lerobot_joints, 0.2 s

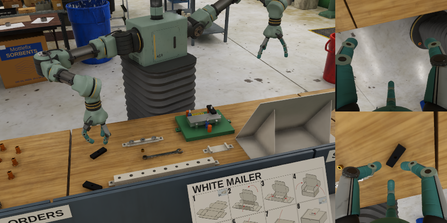R joints 95 89 -101 112 -123 102 -26, 342 -498 75, -1 1 -100, -95 -31 0, 48, tips 0 -32 146, 27 16 147, -28 16 147. L joints -10 121 5 106 -89 91 -100, 375 475 235, 0 0 -100, 0 -100 0, 142, tips 0 82 147, 71 -41 147, -71 -41 147. Torso joints 371. Base. Camera 1321 -791 788, -72 46 -52, 56 83 -3
{"right_j1.pos": 94.6, "right_j2.pos": 89.2, "right_j3.pos": -100.8, "right_j4.pos": 112.4, "right_j5.pos": -123.4, "right_j6.pos": 101.6, "right_j7.pos": -26.5, "right_grip.pos": 34, "right_thumb_x.pos": 0.0, "right_thumb_y.pos": -32.0, "right_thumb_z.pos": 146.4, "right_index_x.pos": 27.2, "right_index_y.pos": 15.8, "right_index_z.pos": 146.5, "right_middle_x.pos": -27.9, "right_middle_y.pos": 15.9, "right_middle_z.pos": 146.6, "left_j1.pos": -10.3, "left_j2.pos": 120.5, "left_j3.pos": 5.2, "left_j4.pos": 106.1, "left_j5.pos": -89.2, "left_j6.pos": 91.0, "left_j7.pos": -100.0, "left_grip.pos": 100, "left_thumb_x.pos": 0.0, "left_thumb_y.pos": 82.0, "left_thumb_z.pos": 146.6, "left_index_x.pos": 71.1, "left_index_y.pos": -41.0, "left_index_z.pos": 146.5, "left_middle_x.pos": -71.1, "left_middle_y.pos": -41.0, "left_middle_z.pos": 146.5, "t1.pos": 370.6, "forward.pos": 0.0, "left.pos": 0.0, "turn_left.pos": 0.0}

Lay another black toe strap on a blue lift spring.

{"right_j1.pos": 92.3, "right_j2.pos": 90.0, "right_j3.pos": -102.0, "right_j4.pos": 109.5, "right_j5.pos": -122.9, "right_j6.pos": 97.2, "right_j7.pos": -26.6, "right_grip.pos": 34, "right_thumb_x.pos": 0.0, "right_thumb_y.pos": -32.7, "right_thumb_z.pos": 146.3, "right_index_x.pos": 27.0, "right_index_y.pos": 16.3, "right_index_z.pos": 146.4, "right_middle_x.pos": -27.2, "right_middle_y.pos": 15.9, "right_middle_z.pos": 146.4, "left_j1.pos": -10.3, "left_j2.pos": 120.5, "left_j3.pos": 5.2, "left_j4.pos": 106.1, "left_j5.pos": -89.2, "left_j6.pos": 91.0, "left_j7.pos": -100.0, "left_grip.pos": 100, "left_thumb_x.pos": 0.0, "left_thumb_y.pos": 82.0, "left_thumb_z.pos": 146.6, "left_index_x.pos": 71.1, "left_index_y.pos": -41.0, "left_index_z.pos": 146.5, "left_middle_x.pos": -71.1, "left_middle_y.pos": -41.0, "left_middle_z.pos": 146.5, "t1.pos": 370.6, "forward.pos": 0.0, "left.pos": -0.1, "turn_left.pos": 0.0}
